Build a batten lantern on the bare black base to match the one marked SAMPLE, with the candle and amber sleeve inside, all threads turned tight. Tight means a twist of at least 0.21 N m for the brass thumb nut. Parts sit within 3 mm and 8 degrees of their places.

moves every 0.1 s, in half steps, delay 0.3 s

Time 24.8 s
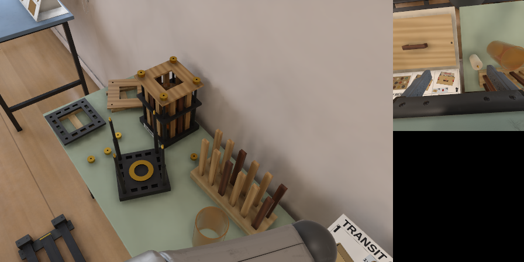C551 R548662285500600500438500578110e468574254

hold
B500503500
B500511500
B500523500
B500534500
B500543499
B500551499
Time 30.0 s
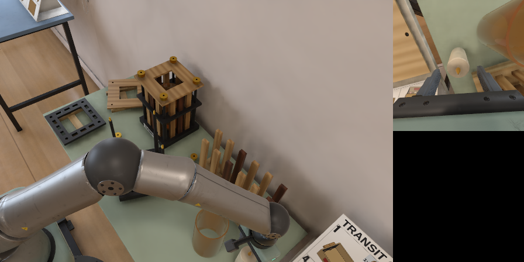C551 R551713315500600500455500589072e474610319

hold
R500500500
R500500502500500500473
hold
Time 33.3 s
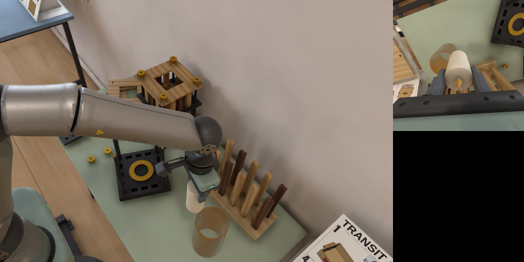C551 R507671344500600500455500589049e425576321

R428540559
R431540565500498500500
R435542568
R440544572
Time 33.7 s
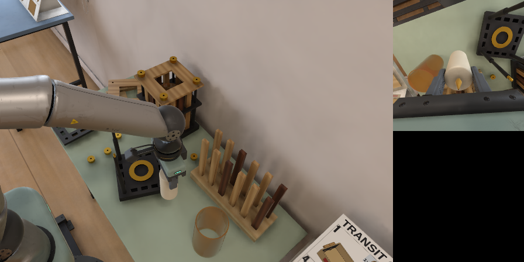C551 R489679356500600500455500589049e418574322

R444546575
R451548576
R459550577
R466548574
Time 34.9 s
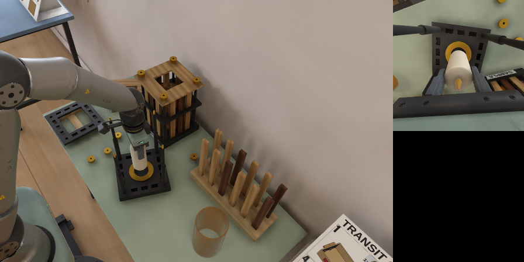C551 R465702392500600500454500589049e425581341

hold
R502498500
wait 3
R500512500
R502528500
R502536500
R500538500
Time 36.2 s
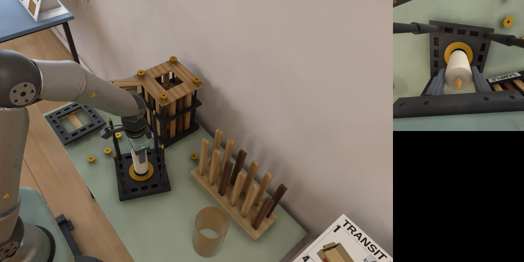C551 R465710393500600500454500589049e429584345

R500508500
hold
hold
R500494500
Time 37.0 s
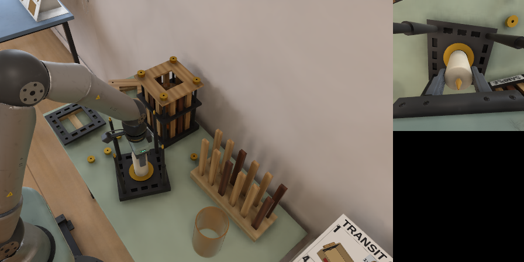C551 R465712392500600500454500589049e429584346

R500496500
hold
hold
R500510500
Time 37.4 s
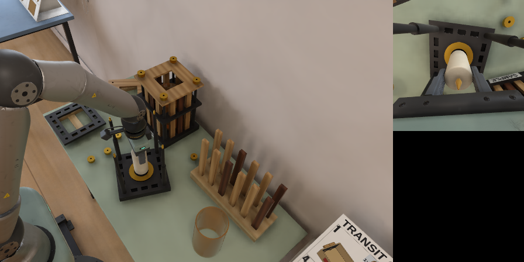C551 R465709392500600500454500589049e428583344

R500522500
R500522500
R500516500
hold
hold
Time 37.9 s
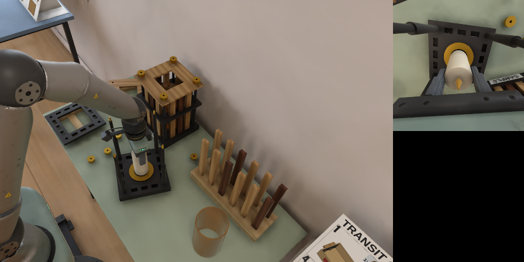C551 R465712392500600500454500589049e429585346

R500494502
R500484500
R500478500
R500480500
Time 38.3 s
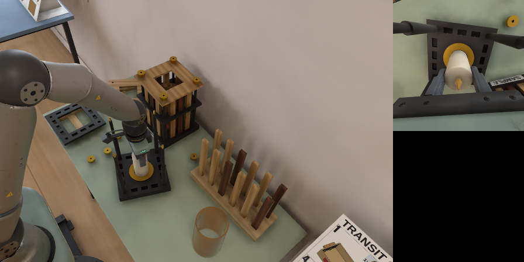C551 R465713392500600500454500589049e430585347

R500488500
hold
hold
hold
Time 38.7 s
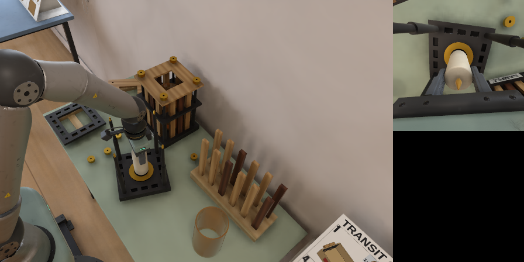C551 R465709392500600500454500589049e428583344

R500510500
R500522500
R500522500
R500516500
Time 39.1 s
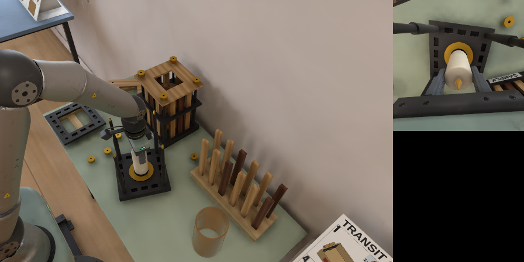C551 R465710392500600500454500589049e428584345

R500508500
hold
hold
R500494500
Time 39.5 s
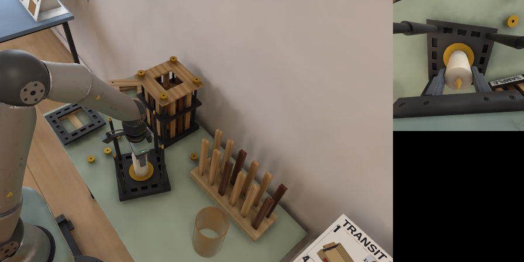C551 R465713392500600500454500589049e430585347

R500486500
R500478500
R500480502
R500488502
hold
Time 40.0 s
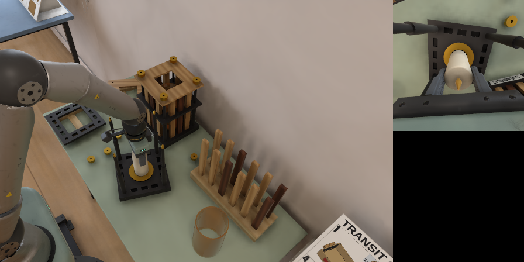C551 R465711392500600500454500589049e429584345

R500498500
hold
R500500500
R500510500
R500520498
R500522498
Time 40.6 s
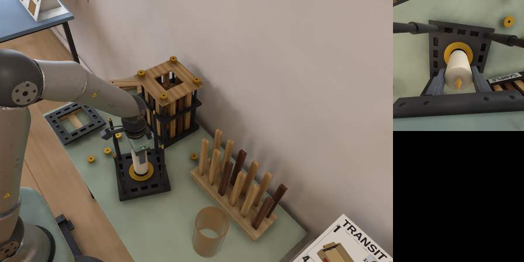C551 R465709393500600500454500589049e428583345

R500516500
R500508500
hold
hold
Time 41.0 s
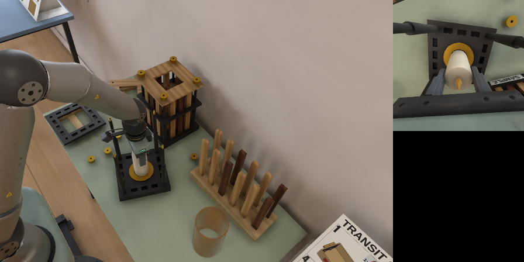C551 R465713392500600500454500589049e430585347

R500494502
R500484500
R500478500
R500480500
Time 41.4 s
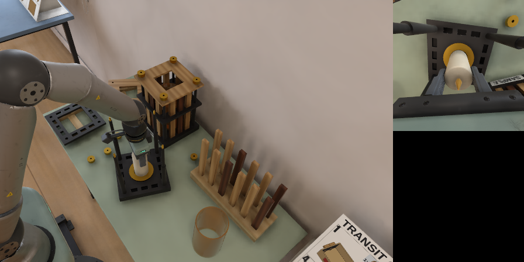C551 R465713392500600500454500589049e430585347

R500488500
hold
hold
hold
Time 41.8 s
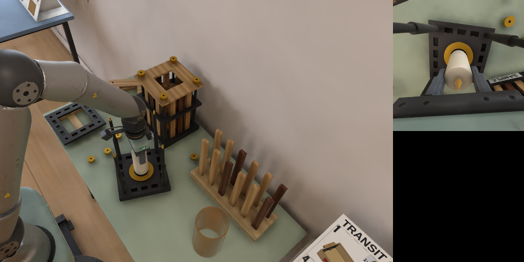C551 R465709392500600500454500589049e428583345

R500510500
R502520500
R502520500
R500514500
hold
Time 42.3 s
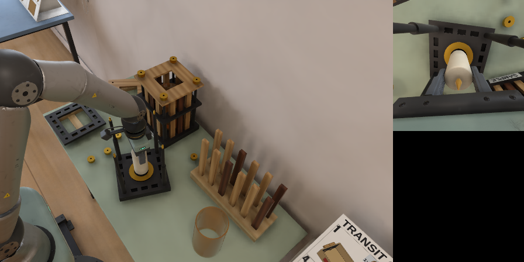C551 R465711392500600500454500589049e429584346

R500502500
hold
hold
R500502502500500500517
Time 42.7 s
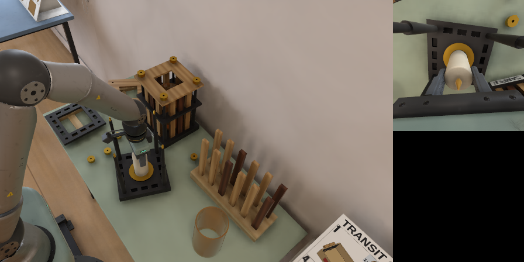C551 R465713392500600500454500589049e430585347

hold
R500500500
hold
hold
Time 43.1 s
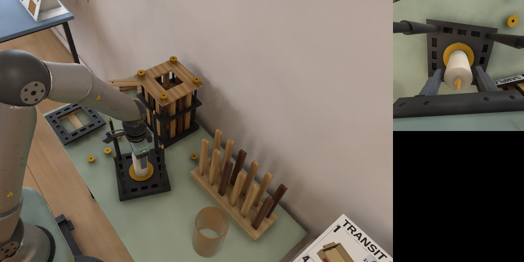C551 R466714393500600500454500589066e430585347

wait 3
R500490500
R500474500
R500450500
R500428500
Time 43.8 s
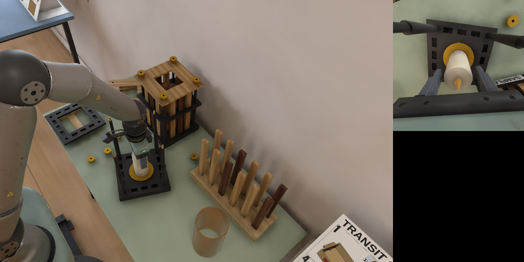C551 R465713392500600500454500589066e429585346

R499422504500500500497
R498432514500498500500
R491456534500496500500
R481484561500494500500
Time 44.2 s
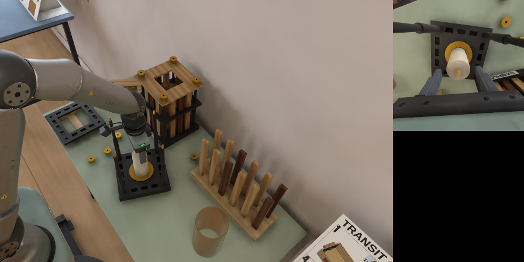C551 R465700393500600500454500589066e423580339

R471510581500494500500
R464526586500494500500
R458534583500494500500
R451538580500492500500
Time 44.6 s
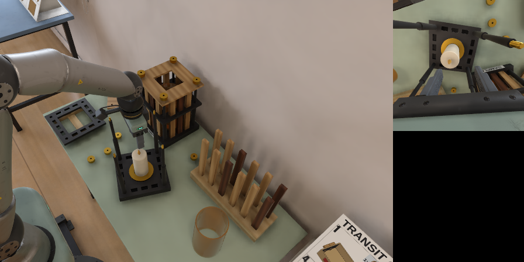C551 R462693403501600500451500587063e423581343

R446540573500492500500
R439542564502494500500
R431544557502494500500
R424544550500492500500
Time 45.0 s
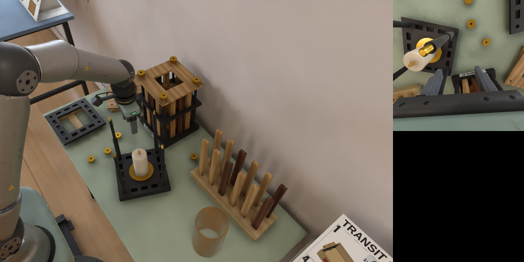C551 R453701421500600499447501585063e423588357

R421542542500492500500
R416542533502492500500
R412542523502494502500
R411544515500494502500
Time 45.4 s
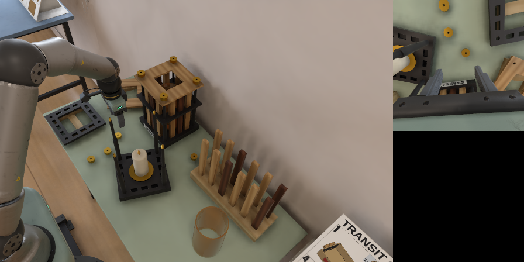C551 R437710433500600499442501582063e419594367

R412542509500492500500
R413542501500492500500
R427534497500494500500
R447526498
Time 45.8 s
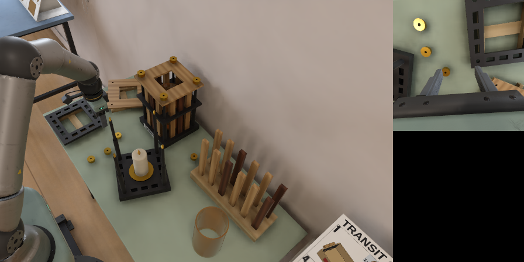C551 R417720438500600500438500578063e411598374

R467514499502498500500
R486506498
hold
hold
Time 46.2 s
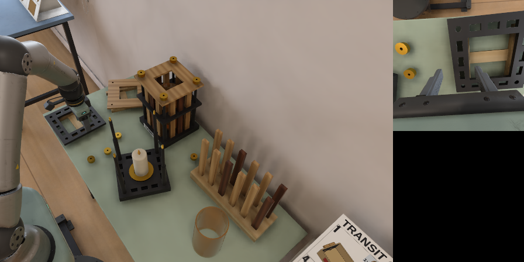C551 R403727438500600500435500576063e405601378

R504520499
R504540501
R504544501
R500536500
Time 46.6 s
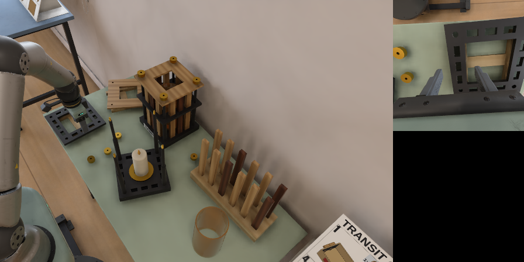C551 R402728437500600501435500576063e405601378

R500520500
hold
hold
R500500500500500500465
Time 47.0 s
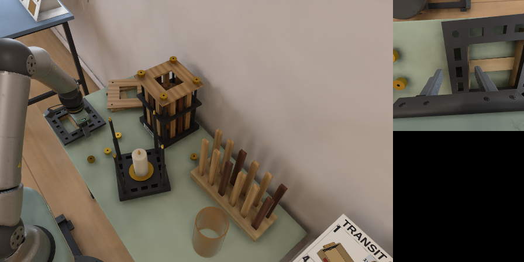C551 R402737437500600500435500576063e405606382

hold
hold
hold
hold
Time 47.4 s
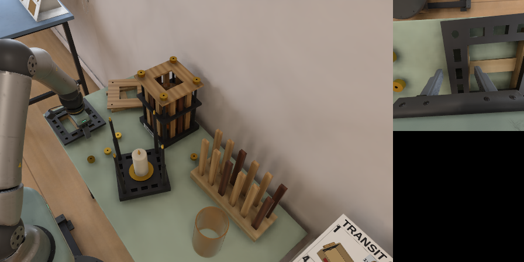C551 R403737438500600500435500576037e405606382

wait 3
R500498500
R500482500
R502464498
R509444491500502502500
R518426483500504502500
R529416476500506500500
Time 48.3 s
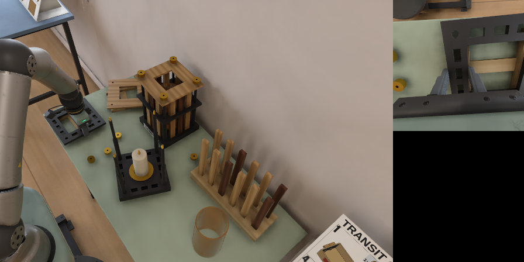C551 R403734438501600500435500576037e405604380

R534414469500508500500
R537414466500508500500
R537414464500506500500
R539416464500508500500
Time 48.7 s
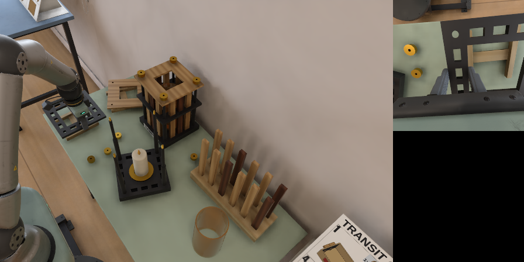C551 R407718433500600500437500578037e407592368

R541416464500508502500
R539414466500508502500
R539414466500508500500
R539416464500508500500
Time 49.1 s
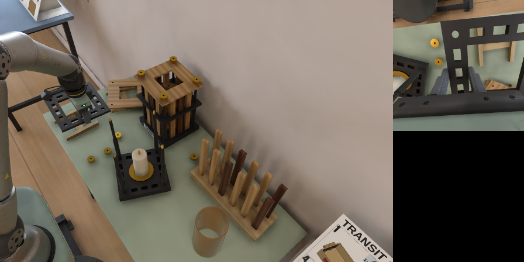C551 R416699425500600500442500582037e409583352

R541418462500508500500
R547422459500508500500
R552432454500510500500
R561446445500512500500
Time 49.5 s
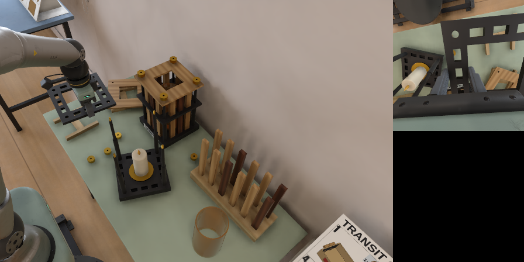C551 R425680417500600500447500585037e407576338

R568460439500512500500
R571474435500512500500
R573486435500514500500
R573490435500514500500
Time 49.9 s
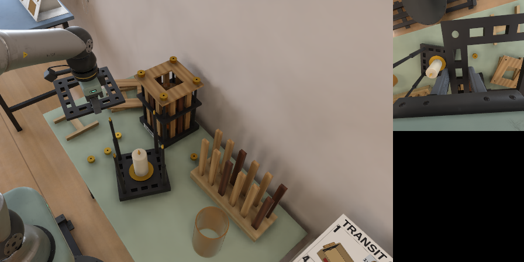C551 R437666405500600500454500589037e406573326

R573492433500514500500
R573496433500514500500
R571500435500514500500
R561514445500512500500
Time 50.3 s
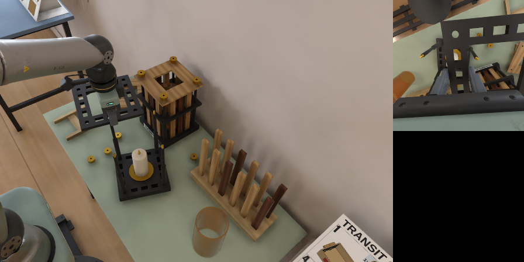C551 R454663390500600500463500593037e406573320

R547528459500510500500
R525536478
R509536493
R500520500
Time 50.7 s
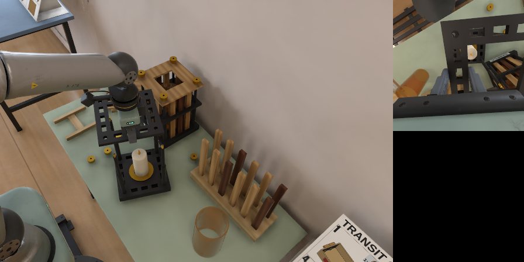C551 R468665377500600500473500596037e408573319

R498506500
hold
hold
R500508502
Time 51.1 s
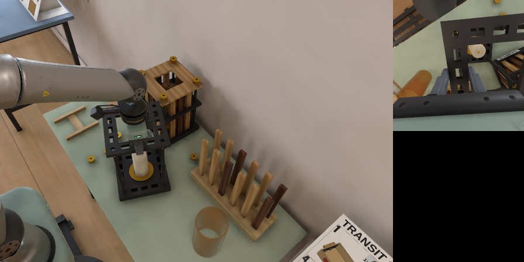C551 R470671375500600500474500597037e410573321

R498518502502498500500
R498524502
R500522500
R500520500
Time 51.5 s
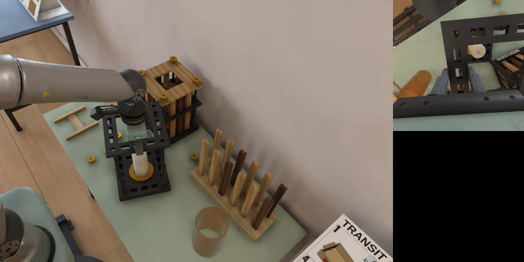C551 R470673375500600500474500596037e410573321

R500518500
R500514500
R500510500
hold
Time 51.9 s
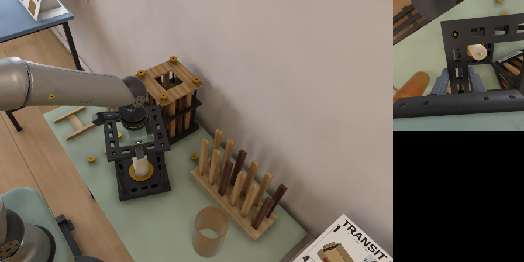C551 R470678375500600500473500596037e412574323

hold
hold
R500516500
R500536500
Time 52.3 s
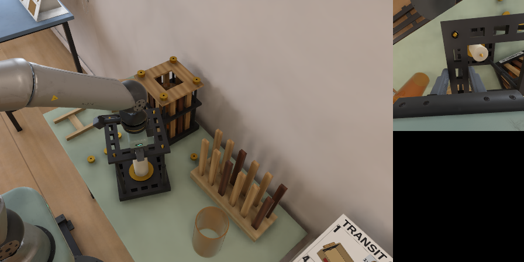C551 R470680375500600500473500596037e412574324

R500550500
R500554500
R500558500
R500558500
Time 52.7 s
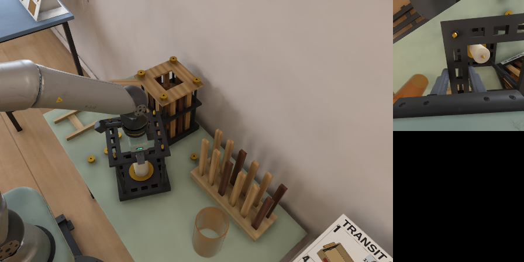C551 R470687375500600500473500596037e415575327

R498548500
R500536500
R500524500
R500516500
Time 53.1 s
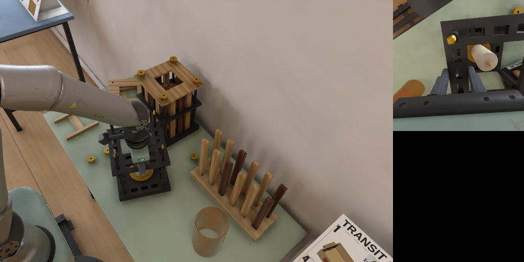C551 R470700375500600500473500596037e420577334

R498508500
hold
hold
R500500500
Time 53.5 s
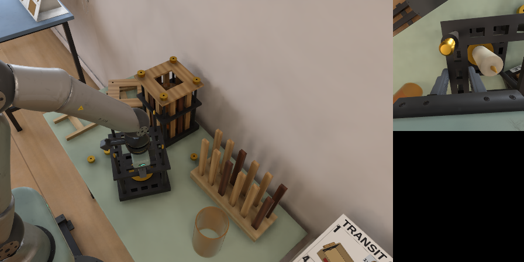C551 R470703375500600500473500596037e422578336

hold
hold
hold
R500500500500500500513
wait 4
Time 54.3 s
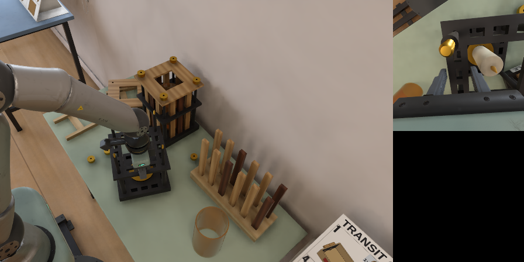C551 R470703375500600500473500596050e422578336

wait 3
R500494500
R500476500
R501460496500500500540
R504450485500500500540
R509452466500500500540
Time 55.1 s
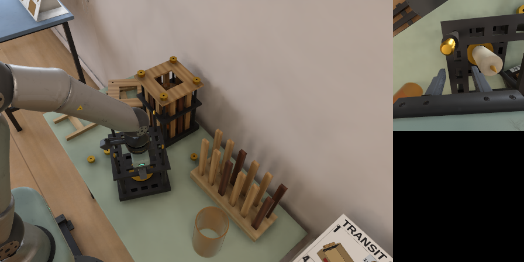C551 R470701375500600500473500596050e421578334

R518468445500500500521
R528484431
R544494427
R558498427
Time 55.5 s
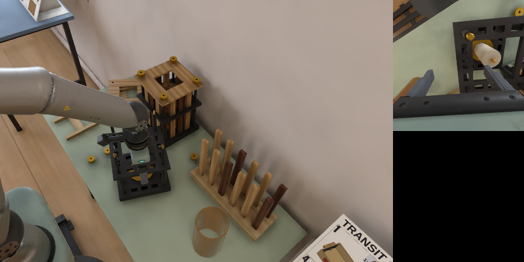C551 R472691368501600500473500596110e416575326

R573500433
R584500441
R592502450
R595504456
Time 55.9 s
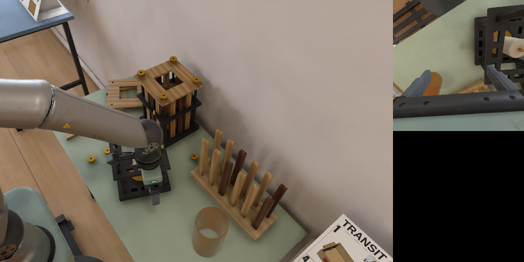C551 R485690352500600501473499596110e420575324

R595506460
R595508460
R591512458
R581512458
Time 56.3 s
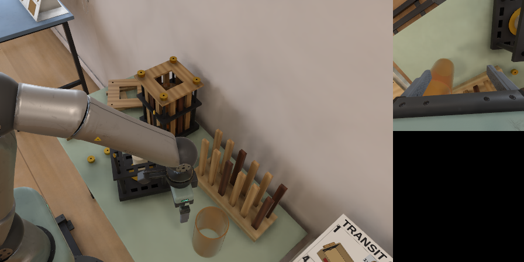C551 R505691342500600500473500596110e433580327

R558510467
R535506477
R515504490
R504500497
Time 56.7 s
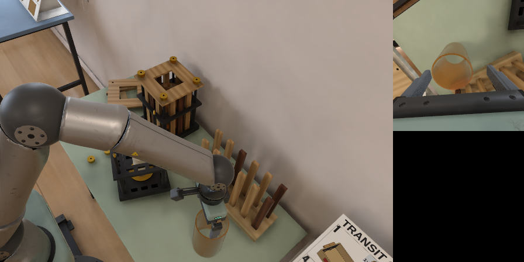C551 R523694333500600500473500596110e446586328

hold
R500500500
hold
hold
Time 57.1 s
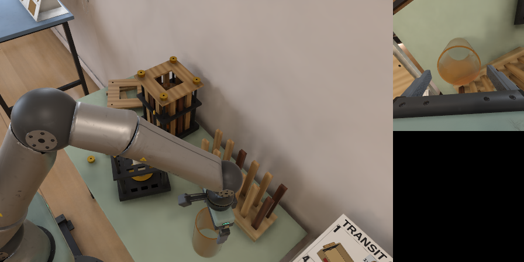C551 R525694331500600500473500596110e448587327

R498500502
hold
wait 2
R500514502
R500528502
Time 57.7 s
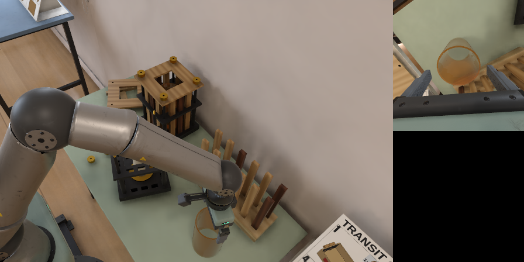C551 R524694332500600500473500596110e448587327

R500540500
R500542500
R500536500
R500524498
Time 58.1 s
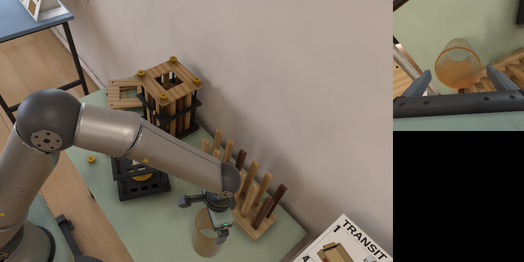C551 R524699332500600500473500596110e450589328

R500512498
hold
hold
R500500500500500500481
